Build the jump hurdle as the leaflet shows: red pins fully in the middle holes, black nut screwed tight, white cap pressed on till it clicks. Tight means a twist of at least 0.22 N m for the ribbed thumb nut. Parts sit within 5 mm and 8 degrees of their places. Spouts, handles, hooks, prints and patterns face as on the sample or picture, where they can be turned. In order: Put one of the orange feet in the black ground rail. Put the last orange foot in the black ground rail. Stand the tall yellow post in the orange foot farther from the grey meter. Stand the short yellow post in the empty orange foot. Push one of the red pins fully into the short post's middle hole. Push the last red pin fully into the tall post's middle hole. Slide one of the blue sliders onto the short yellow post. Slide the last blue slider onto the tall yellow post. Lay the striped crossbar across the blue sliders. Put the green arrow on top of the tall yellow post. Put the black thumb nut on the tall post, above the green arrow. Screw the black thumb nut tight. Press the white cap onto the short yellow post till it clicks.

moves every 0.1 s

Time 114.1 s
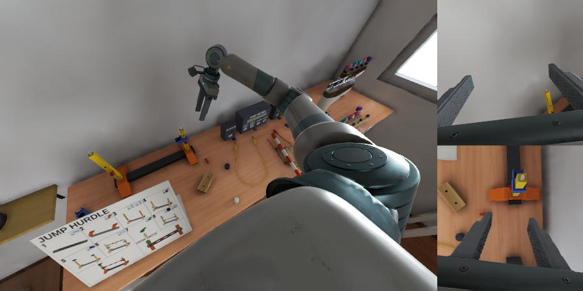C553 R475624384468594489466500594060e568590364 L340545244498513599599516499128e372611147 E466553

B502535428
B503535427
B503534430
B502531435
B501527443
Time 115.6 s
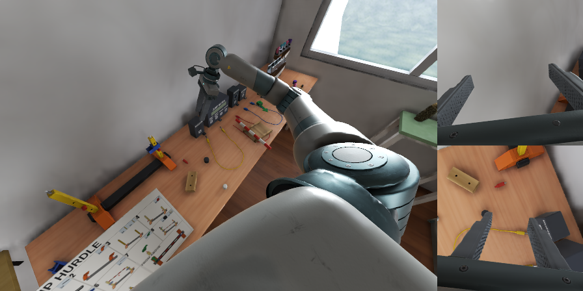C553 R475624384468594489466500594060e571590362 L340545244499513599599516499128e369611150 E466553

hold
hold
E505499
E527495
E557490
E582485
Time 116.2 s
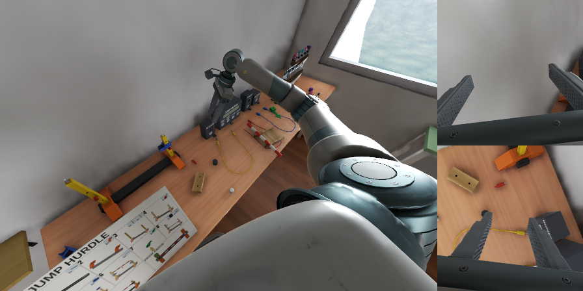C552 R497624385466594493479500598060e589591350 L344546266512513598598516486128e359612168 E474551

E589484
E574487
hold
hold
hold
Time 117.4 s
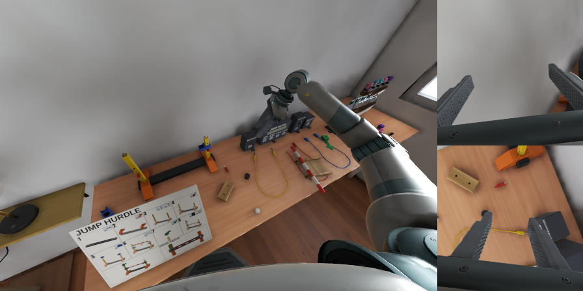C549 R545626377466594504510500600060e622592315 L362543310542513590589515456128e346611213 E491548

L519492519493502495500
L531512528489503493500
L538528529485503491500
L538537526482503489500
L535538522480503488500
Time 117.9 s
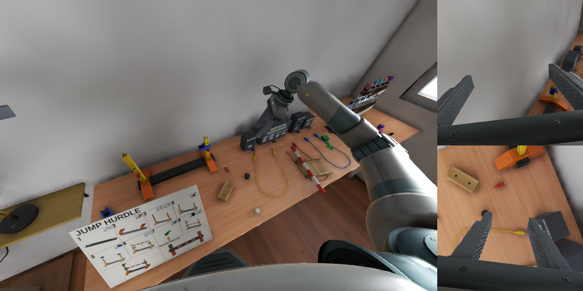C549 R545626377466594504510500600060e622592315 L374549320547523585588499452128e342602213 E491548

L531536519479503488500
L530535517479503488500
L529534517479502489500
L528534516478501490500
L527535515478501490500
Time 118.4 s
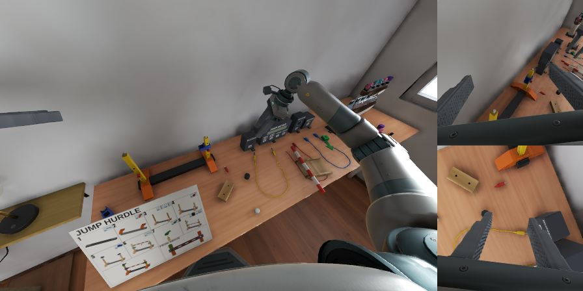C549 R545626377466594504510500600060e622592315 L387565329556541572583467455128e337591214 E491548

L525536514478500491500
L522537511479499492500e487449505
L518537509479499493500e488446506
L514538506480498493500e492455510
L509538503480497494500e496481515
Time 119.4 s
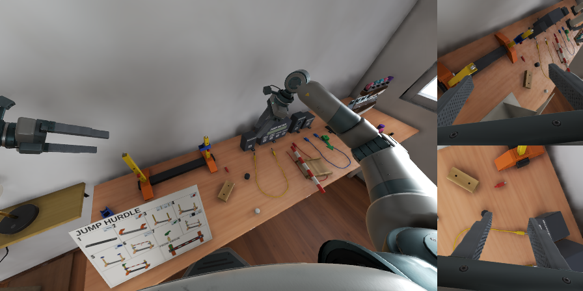C549 R545626377466594504510500600060e622592315 L396598333563564543575434490128e333576224 E491548

L489544486476495497500
L486543484476495498500
L483542482476495499500
L481541482477494500500
L480540481476494500500
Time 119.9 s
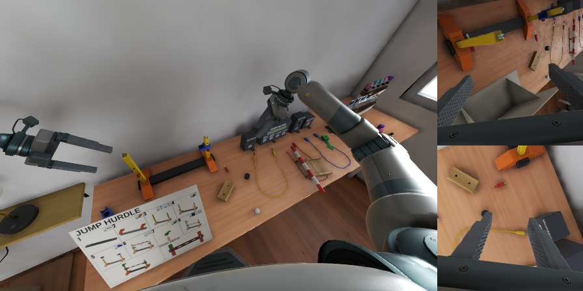C549 R545626377466594504510500600060e622592315 L389618327563575522572434521128e334581228 E491548

L480540480476494501500
L480540480476494502500
L480540481477493503500
L480540481477493504500
L480539480477493505460
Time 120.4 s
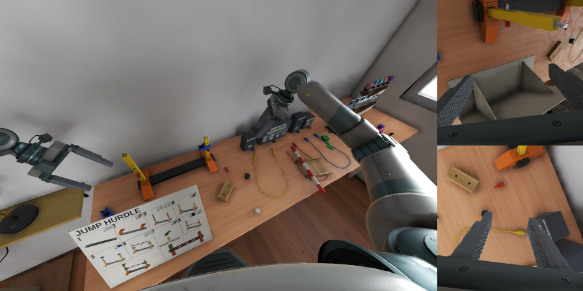C549 R545626377466594504510500600060e622592315 L380636319559580501570447549127e335585233 E491548

L480539480477493505460
L480539480477493506460
L479539481478492507478
L479541480478492508500
L477543479478493508500
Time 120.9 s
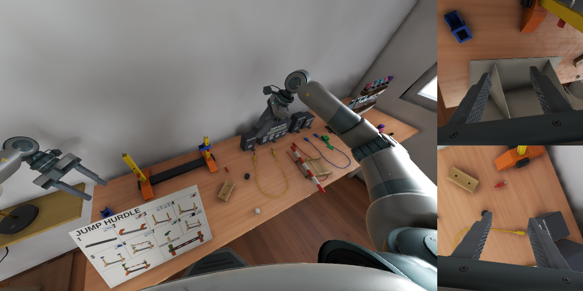C549 R545626377466594504510500600060e622592315 L371653312554582481567473569066e338591239 E491548

L476547478479493509500
L474553476481494509500
L474556479484495508500
L476557486489496506500
L482552492493498505500
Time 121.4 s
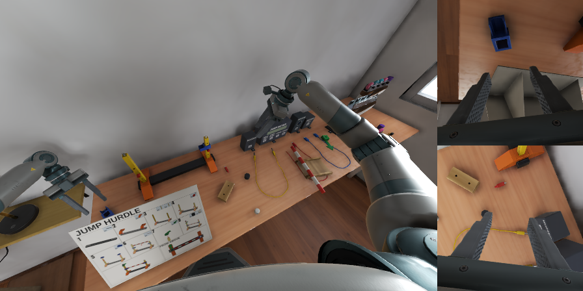C549 R545626377466594504510500600060e622592315 L361673304548581466562496578066e343599245 E491548

L491542496
L497528498
L500515499
hold
L501501499
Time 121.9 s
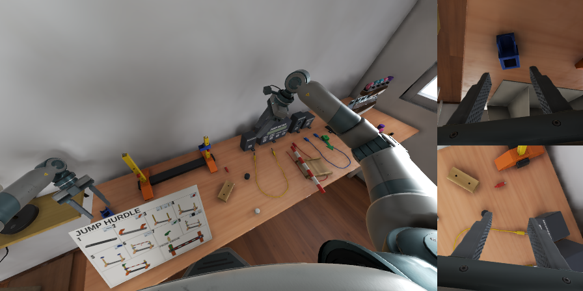C549 R545626377466594504510500600060e622592315 L359685304546581464562500578066e346604249 E491548

hold
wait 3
L501498499
L502497498
hold
L501498499
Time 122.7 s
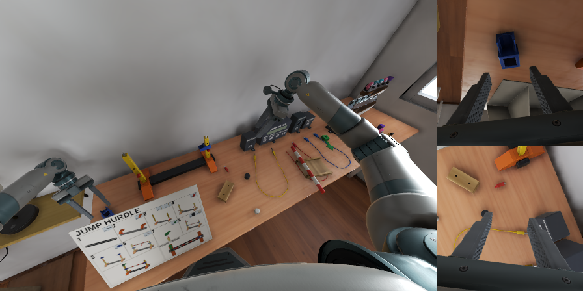C549 R545626377466594504510500600060e622592315 L359685303546581464562500578066e346603248 E491548

hold
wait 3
Le500497504
Le497490506
Le494483508
Le494482509
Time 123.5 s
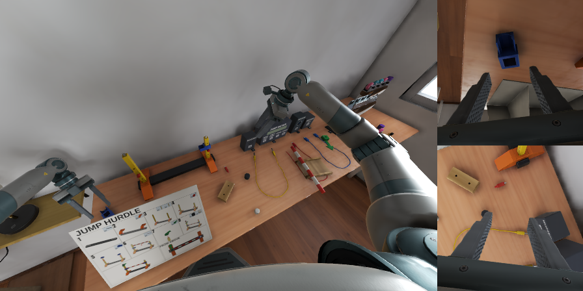C549 R545626377466594504510500600060e622592315 L359685304546581464562500578066e345601249 E491548

Le494482509
Le495482510
Le496483509
Le496482511
Le497483511
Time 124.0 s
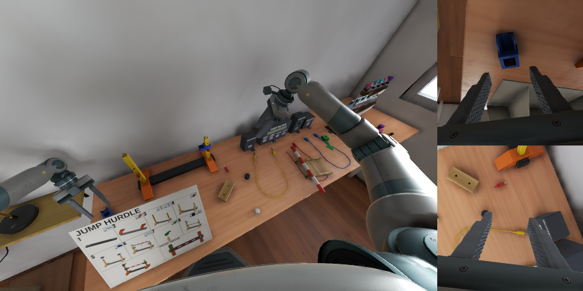C549 R545626377466594504510500600060e622592315 L359685303546581463562500578066e342593252 E491548

Le498484512
Le498484512
L501499499e499485512
Le499484513
Le500484513
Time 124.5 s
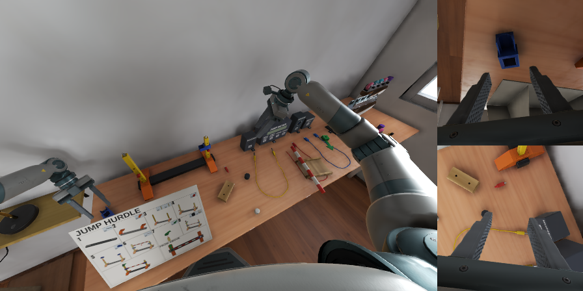C549 R545626377466594504510500600060e622592315 L359685304546581464562500578066e341585256 E491548

Le500485513
Le501485514
Le502485515
Le503484517
Le503486515
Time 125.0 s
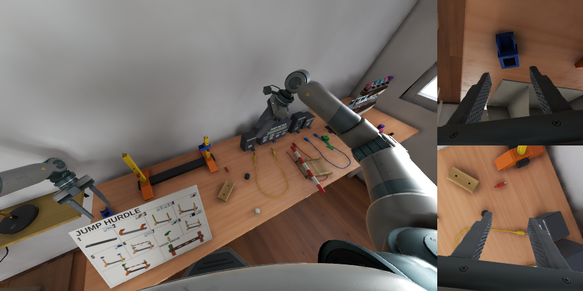C549 R545626377466594504510500600060e622592315 L359685303546581464562500578066e341578261 E491548

hold
hold
hold
hold
L502507498500499500500
L504516497500498499500
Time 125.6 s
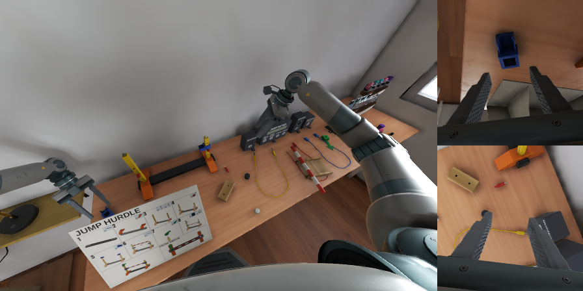C549 R545625377466594504510500600060e622592315 L359685303546581464562500579066e341576263 E491548

L506525496
L507527495
L507524495e508515509
L506519495e507511509
L504512496
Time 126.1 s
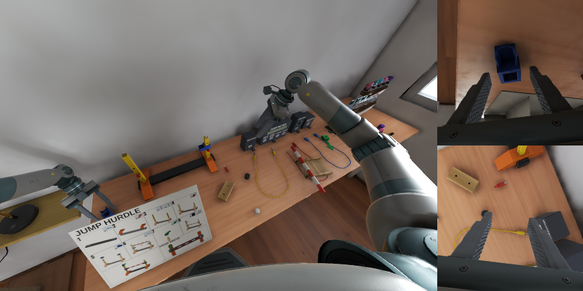C549 R545626377466594504510500600060e622592315 L361695302547581464561500580066e344582265 E491548

hold
hold
L501499499500500501460
L501499499500500500460
L501499499500500500460
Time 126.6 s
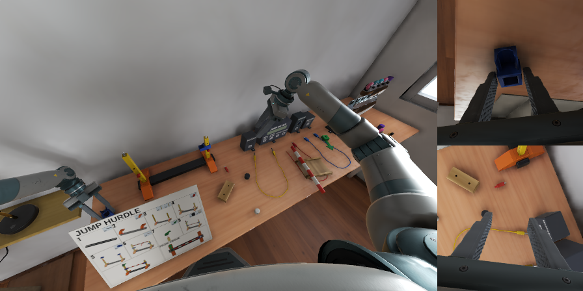C549 R545626377466594504510500600060e622592315 L362697301547581464561500580036e344583266 E491548

L500499499500500500464
hold
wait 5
L501489500
L502478501
L506465506502503501500
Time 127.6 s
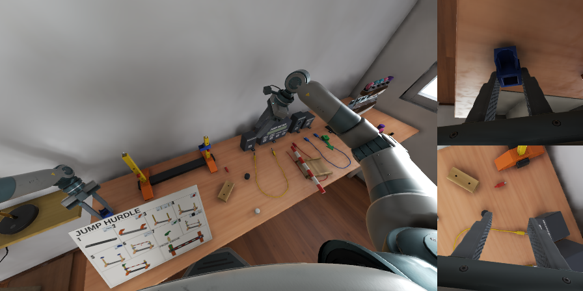C549 R545626377466594504510500600060e622592315 L362693302547581464561500579035e343581265 E491548

L510456511503507501500
L513454517506512502500
L514456519507517502500
L513463518508521503500
L511468517509523503500
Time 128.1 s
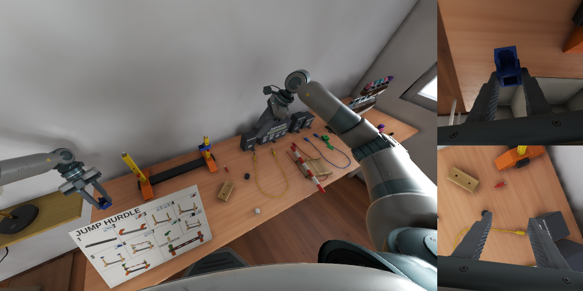C549 R545626377466594504510500600060e622592315 L367676309536586463576495565035e340570263 E491548

L510472516508523503500
L510474515508523503500
L510475515507523503500e506482517
L510475515506524503500e507484518
L510474515505524504500
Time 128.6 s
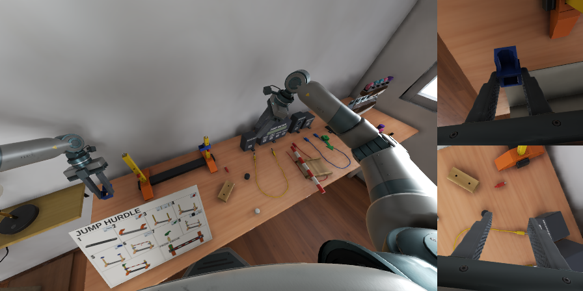C549 R545626377466594504510500600060e622592315 L370667315522590463592493538035e341562267 E491548

L511474514504524504500
L512473513504524504500
L513473512503524503500
L513473511502524503500
L514473510501524503500
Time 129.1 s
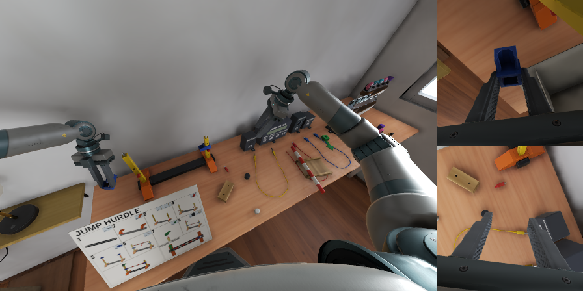C549 R545626377466594504510500600060e622592315 L376655321502593464600498500035e344556273 E491548

L514473508500525504500
L515473507500525504500
L516473504499525504500e513483520
L517473503498524504500
L518474500497524504500
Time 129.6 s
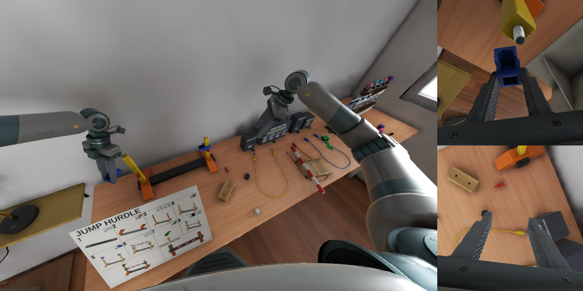C549 R545626377466594504510500600060e622592315 L382645324484593466594503465035e348550280 E491548

L518474499497524504500
L518474499496524504500
L517473501496524504500
L516473503494523504500
L515472507494523505500
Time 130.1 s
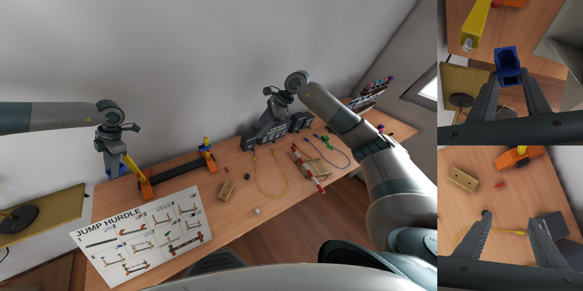C549 R545626377466594504510500600060e622592315 L389634324467589469576505435035e354544287 E491548

L512472511493523505500e526482526
L510472516492523505500
L506471525492523505500
L503470533491521505500
L501473540493517505500
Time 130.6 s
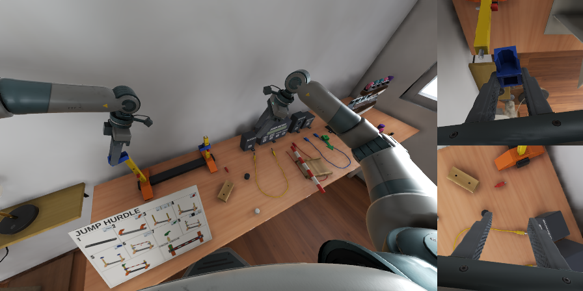C549 R545626377466594504510500600060e622592315 L392622334452583472551501414035e365536297 E491548

L500479542495512504500
L500493533498507502500
L500506520
L499510507
L499507501
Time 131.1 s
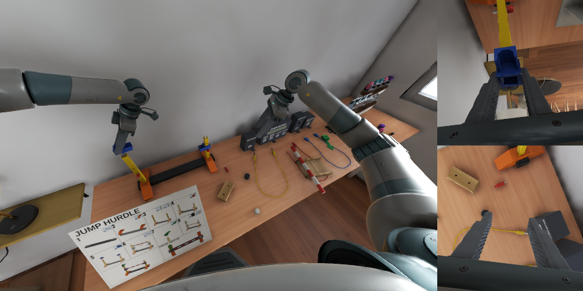C549 R545626376466594504510500600060e622592314 L392621345447581473543499410035e373536304 E491548

hold
hold
L500500499
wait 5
L499499498
hold
hold
hold
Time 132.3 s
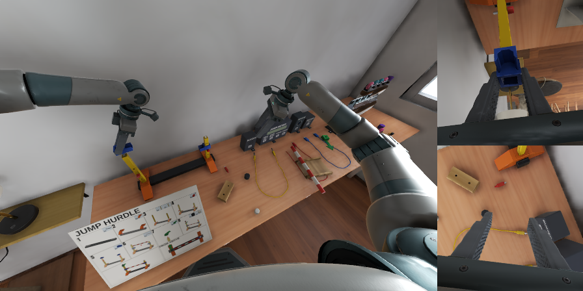C549 R545626376466594504510500600060e622592315 L392622345447581474543499410035e372537304 E491548

L499506499
L499513499500501500500
L499518498
L499518498501501500500
L499516498
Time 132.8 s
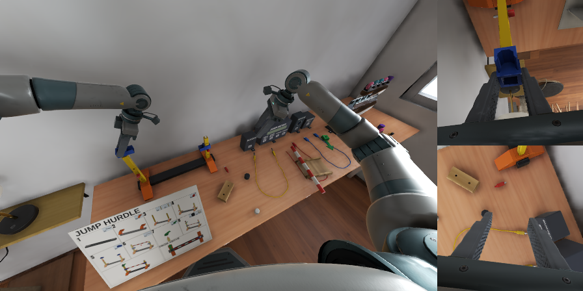C549 R545626376466594504510500600060e622592315 L392627345447581474543499410035e373540305 E491548

L499516498
L500520499
L500526499500500499500e506515507
L500533499
L500537499
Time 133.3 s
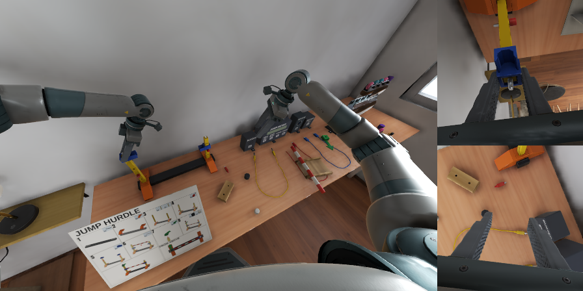C549 R545626376466594504510500600060e622592315 L392636345447581474543499410035e373545306 E491548

L500539498
L500539498
L499540498
L499539498
L500536499
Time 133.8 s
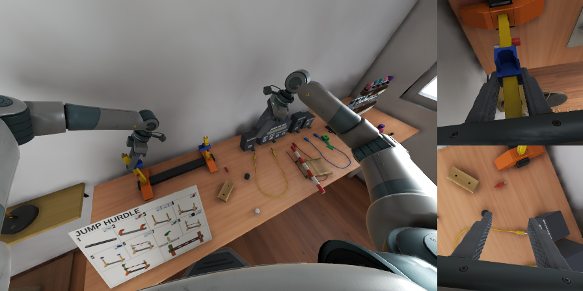C549 R545626376466594504510500600060e622592315 L392653344448581474543499410035e376555308 E491548

L500531499
L500524499
L500516498
L500509498
hold
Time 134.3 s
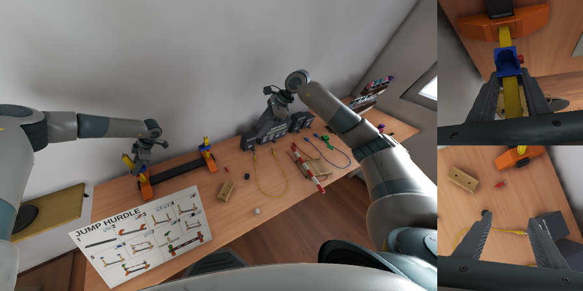C549 R545626376466594504510500600060e622592314 L392663344448581475543499410035e377561309 E491548

hold
hold
hold
L499499499500500500525
hold
hold
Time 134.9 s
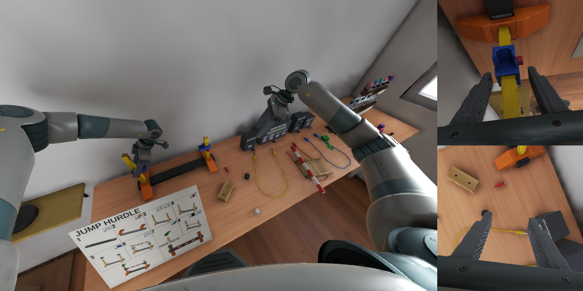C549 R545626376466594504510500600060e622592314 L392663344448581475543499409060e377562309 E491548

hold
L500499499
hold
hold
hold
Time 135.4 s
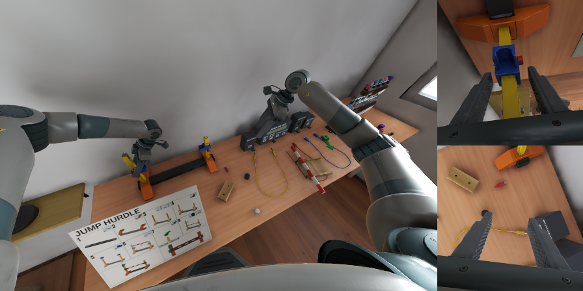C549 R545626376466594504510500600060e622592315 L392663344448581475543499410060e377562309 E491548

hold
hold
R509504498500501500500 L504492501
R520510498499502499500 L510483504
R535519498497506497500 L517470508
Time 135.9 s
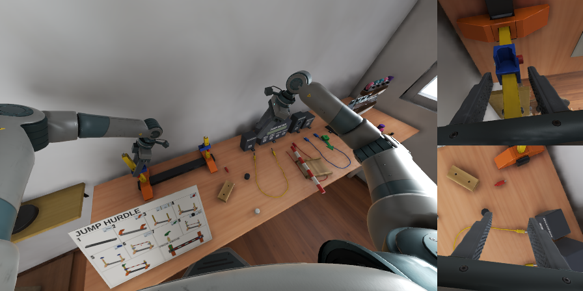C549 R548627376466594504511500599060e624592313 L393661345448581475543499410060e378561310 E491548

R546526497494511495500 L521460511502499499500e510477508
R549529496492516493500 L522452513506495496500e503471502
R547528495490519491500 L519448513510492492500e492467494
R543526495490520490500 L513448512512489489500
R541523496491520490500 L508450509513487487500
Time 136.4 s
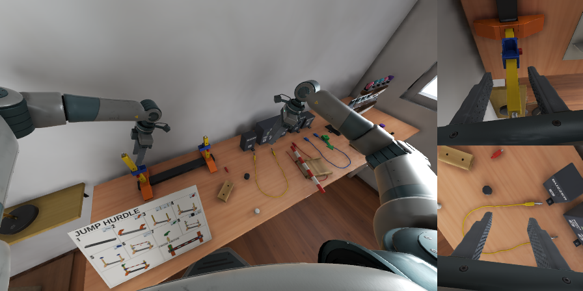C549 R564637375474597499529508595060e629592307 L400645350453586478548503412060e376548309 E491548

R540523496491520490500 L502453500514486486500
R541524496492521489500 L499456490513485486500
R541524496492521489500 L496461479513485486500
R541523496493521488500 L494467469512485485500
R541522496494521488500 L492474462511485485500
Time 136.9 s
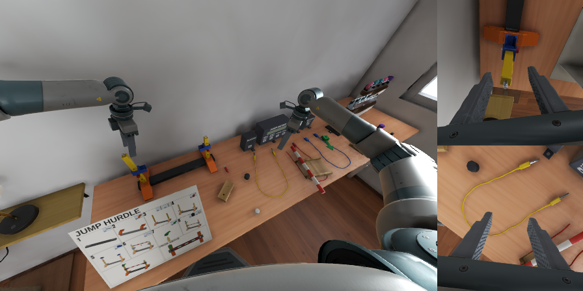C549 R582648374487599493557514581060e632592305 L401627348475596488565508425060e359540293 E491548

R541522496495521488490 L491478458510485484500
R541523496495521488500 L490483455508485485500
R540523496496521488500 L490484455507487487500e463505438
R540524496496521487500 L491488460504491491500e472503448
R541523496497521487500 L493491468502495495500
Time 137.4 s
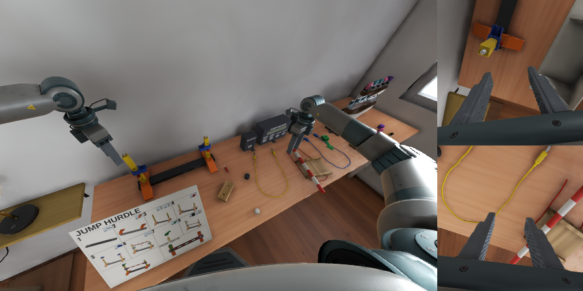C549 R601659373502599486583506556050e633593304 L397618330498600500581502442060e342541267 E491548

R541524497497521486500 L495494480
R542524497498520486500
R543526497498520486500
R545527496499520486500
R546531495500517488500
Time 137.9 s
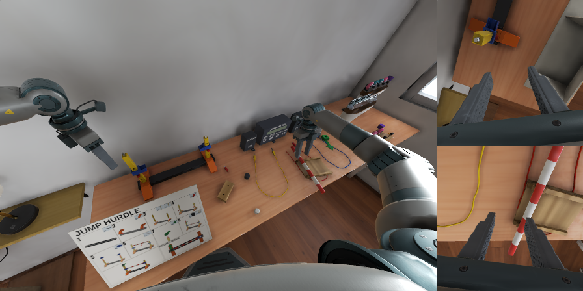C549 R618670372516597479595491529050e631595304 L396616325499600500582500443060e339541261 E491548

R545534495501513490500
R535532495
R522527496
R511517497 L500500499
hold
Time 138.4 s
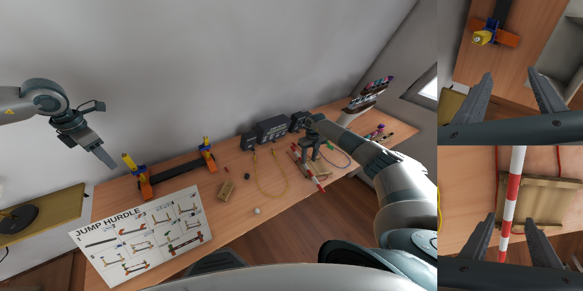C549 R631682371521595477597483518050e630599303 L396616325499600500582500443060e339541262 E491548

hold
hold
hold
R500508498500501500500
R501517498
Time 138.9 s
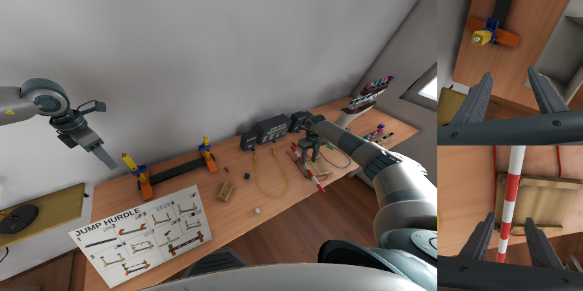C549 R632684370521595477597482518050e630599303 L396616325499600500582500443060e339541262 E491548

R502526497
R503528497
R503525497
R502519497
R502511497
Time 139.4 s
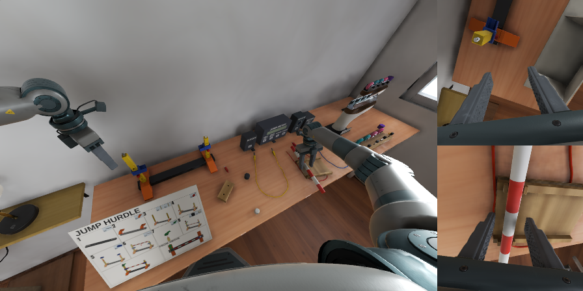C549 R633695370521595477597483517050e626603304 L396617325499600500582500443060e339541262 E491548

hold
hold
R499500499501500500460
R499499499501500500460
R500499499500500500460
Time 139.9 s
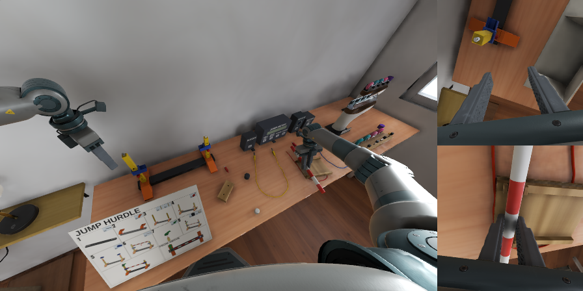C549 R633696369521595478597482517019e626604304 L396616325499600500582500443060e339541262 E491548

R500498499500500500481
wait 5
R499498500
hold
hold
hold
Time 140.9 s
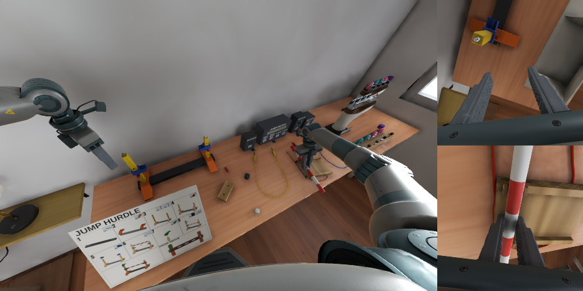C549 R633695369521595477597482517019e626604304 L396616325499600500582500443060e339541262 E491548

hold
R499489498
R496481498
R485473497
R471471496500501500500
R454473495501503501500
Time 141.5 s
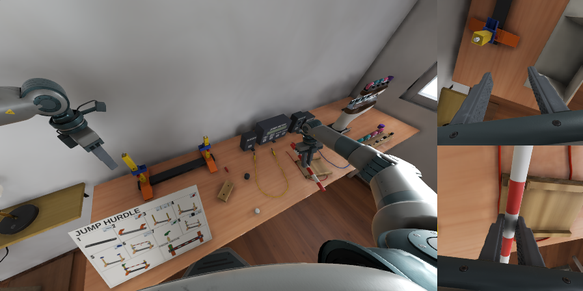C549 R629689369521595478597482517019e629601303 L396616325499600500582500443060e339541262 E491548

R442477493502506501500e495505501
R434482492504510502500
R430485492505514503500
R429487493506517505500
R428489493506520505500
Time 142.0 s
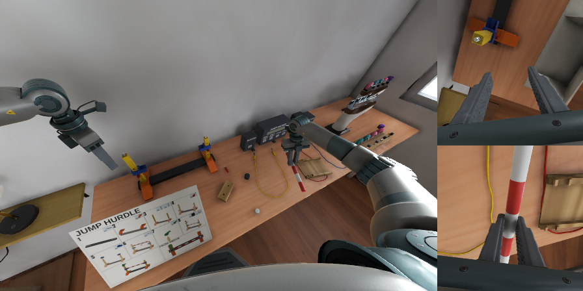C549 R603682367516597481599484501019e627605302 L396617325499600500582500443060e339541262 E491548

R429489492506521506500
R428489493506522506500
R428489493506523507500
R428490493505523507500
R429489493505523507500
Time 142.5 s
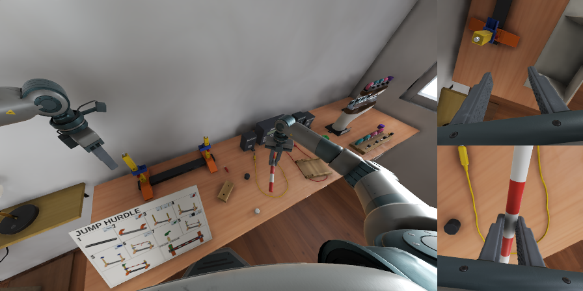C549 R576678365504599487596493472019e621611303 L396617325499600500582500443060e339541262 E491548

R429489492504522507500e471524506
R429489492503522507500
R429488491503523508500
R429487490502523508500
R430487489502523508500
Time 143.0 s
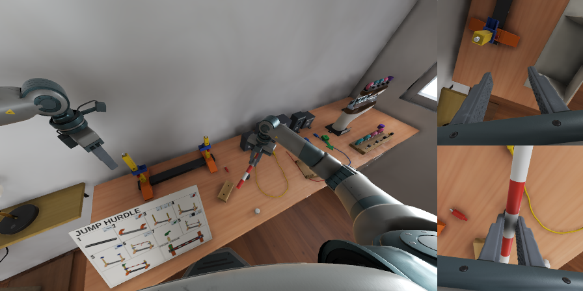C549 R546674362490599493582504443019e609621305 L396617325499600500582500443060e340541262 E491548

R430487488501522509500
R430486487501522509500
R430485487500521509500e463517505
R431485486500520509500e464511508
R432485485499518508500e462510509
